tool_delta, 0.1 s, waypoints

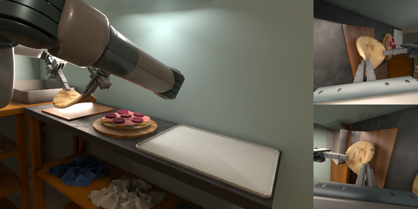R -343 200 1022, -59 72 36, 61 69 -38, 5. L -476 199 1105, 59 72 -37, 61 -69 -38, 6. Base. Camera 307, 2 22 98, 100 -8 0

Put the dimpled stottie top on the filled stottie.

R500500500500500500502 L500499500500500500501 B501500501
